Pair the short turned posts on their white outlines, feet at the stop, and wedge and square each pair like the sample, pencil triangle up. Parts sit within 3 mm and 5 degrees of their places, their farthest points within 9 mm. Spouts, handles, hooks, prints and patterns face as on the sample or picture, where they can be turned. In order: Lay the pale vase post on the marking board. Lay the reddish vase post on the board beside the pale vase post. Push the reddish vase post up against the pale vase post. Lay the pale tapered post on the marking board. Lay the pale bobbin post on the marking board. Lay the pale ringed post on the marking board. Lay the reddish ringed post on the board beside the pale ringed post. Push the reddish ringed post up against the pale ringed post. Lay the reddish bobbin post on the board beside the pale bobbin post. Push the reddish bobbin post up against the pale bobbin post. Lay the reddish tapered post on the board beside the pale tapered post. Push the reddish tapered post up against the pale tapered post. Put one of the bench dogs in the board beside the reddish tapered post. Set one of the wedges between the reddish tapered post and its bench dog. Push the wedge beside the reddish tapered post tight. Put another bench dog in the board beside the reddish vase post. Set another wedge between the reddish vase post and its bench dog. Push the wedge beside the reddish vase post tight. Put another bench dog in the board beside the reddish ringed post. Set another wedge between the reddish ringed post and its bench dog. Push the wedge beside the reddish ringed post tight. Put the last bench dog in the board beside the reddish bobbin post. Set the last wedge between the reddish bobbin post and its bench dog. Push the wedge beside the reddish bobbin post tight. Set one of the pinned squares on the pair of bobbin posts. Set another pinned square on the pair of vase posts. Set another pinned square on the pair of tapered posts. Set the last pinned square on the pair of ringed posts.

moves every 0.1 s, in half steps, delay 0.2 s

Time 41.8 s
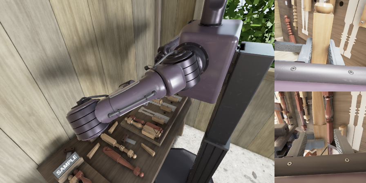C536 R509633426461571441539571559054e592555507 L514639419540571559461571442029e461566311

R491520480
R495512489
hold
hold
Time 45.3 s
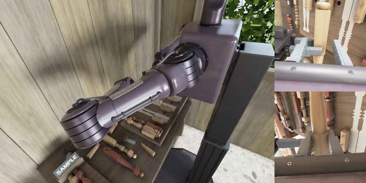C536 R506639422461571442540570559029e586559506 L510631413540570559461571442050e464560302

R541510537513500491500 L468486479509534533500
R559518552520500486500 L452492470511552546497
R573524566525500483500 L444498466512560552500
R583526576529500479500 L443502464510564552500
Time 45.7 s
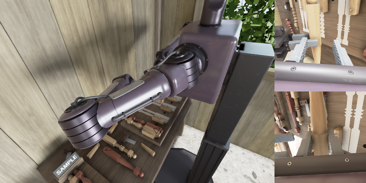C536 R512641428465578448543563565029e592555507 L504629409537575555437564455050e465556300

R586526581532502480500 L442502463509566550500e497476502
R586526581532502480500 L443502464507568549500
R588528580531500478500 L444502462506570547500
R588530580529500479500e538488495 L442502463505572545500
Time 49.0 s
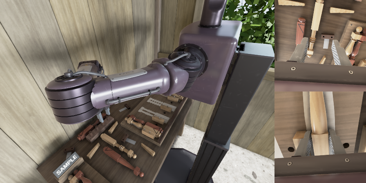C536 R559676472500600501556499583039e608560505 L446632374501600502545497589047e462542304

hold
hold
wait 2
R502480499 L502512499500502500500
R503458500 L498532497500504500500
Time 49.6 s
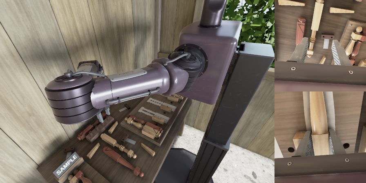C536 R558676471500600501556499583034e607560505 L446632374501600502545497589047e462542304

R505430504 L497558495498508501500
R515410514 L495580493498510501500
R536420538 L494594495500510503500
R557446560500500500513 L494602495500510503500e486528532
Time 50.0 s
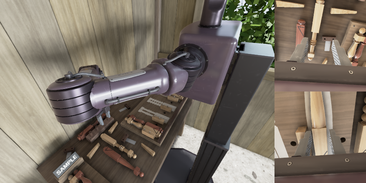C536 R559664472500600501556499583034e617555503 L445642374501600501549498587047e460546307

R572482574 L497598495500510503500
R574516580 L498588497500508503500
R557552560 L499564498
R535574539 L499540498
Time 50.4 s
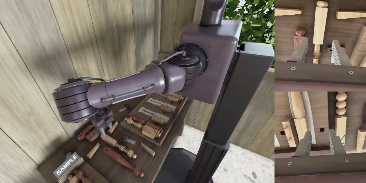C536 R572656486500600501556500583034e638550491 L444664373500600500555500583047e458553314

R515566518 L499518498
R505546504 L500504497500500500500
R502522496 L500498497
R502506496
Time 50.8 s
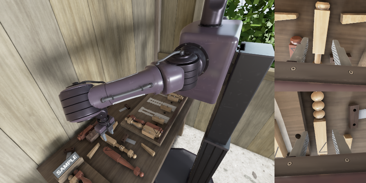C536 R578670494500600500556500583047e634551494 L444672373500600500556500583047e457556316

hold
hold
hold
hold
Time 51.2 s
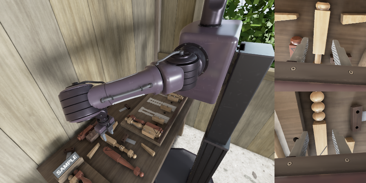C536 R578672493500600501556499583047e634551494 L444672373500600500556500583047e457556316

R499498498
R499496498
hold
hold
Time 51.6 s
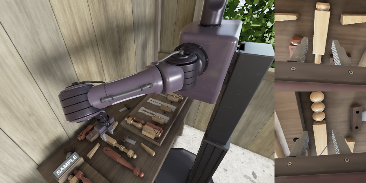C536 R578672494500600501556499583047e634551494 L444672373500600500556500583047e457556316

hold
R502512499
R503528498
R502536496
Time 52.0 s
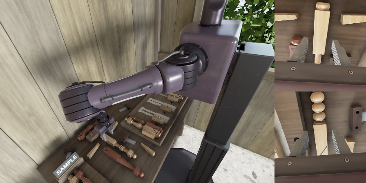C536 R578672494500600501556499583047e633551495 L444672373500600500556500583047e457556316

R502540499
R502536499
R502528496
R502514496500500500500
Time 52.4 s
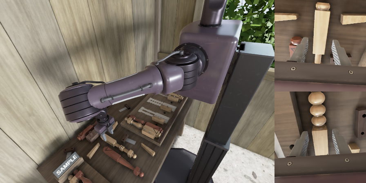C536 R578681494500600501556500583047e627554498 L444672373500600500556500583047e457556316

hold
hold
R500498500500500500460
R500498500500500500460
R500498500500500500460
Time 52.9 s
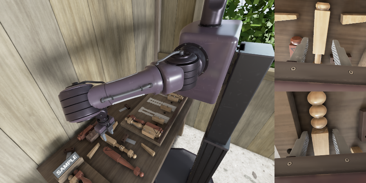C536 R578683493500600500556500583047e626555499 L444672373500600500556500583047e457556316

hold
hold
R502500499500500500464
hold
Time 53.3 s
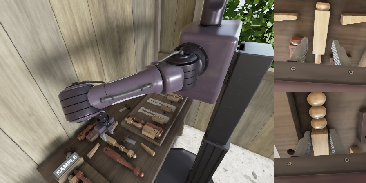C536 R578683493500600500556500583029e626555499 L444672373500600500556500583047e457556316

hold
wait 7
R500484497
R499464496
R495434489
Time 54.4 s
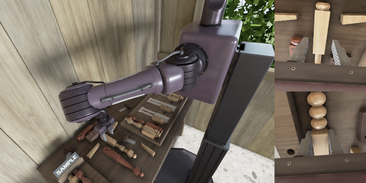C536 R578682493500600500556500583029e627554498 L444672373500600500556500583047e457556316

R487412478
R471414455
R451430434
R437454422500500500500
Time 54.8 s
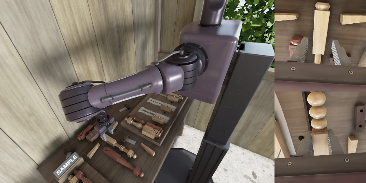C536 R575665488500600500556500583029e634551494 L444672373500600500556500583047e457555316

R432478414
R431492409
R432498406
R432500406
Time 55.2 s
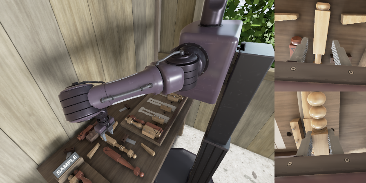C536 R560659470500600500556500583029e617555502 L444672373500600500556500583047e457556316

R433504408e350538513
R440518415e359540494
R445528426e381540484
R465532451
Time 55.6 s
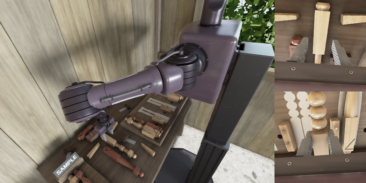C536 R546660453500600501556500583029e593562506 L444672373500600500556500583047e457555316

R487530478
R498516494
R503504500
hold
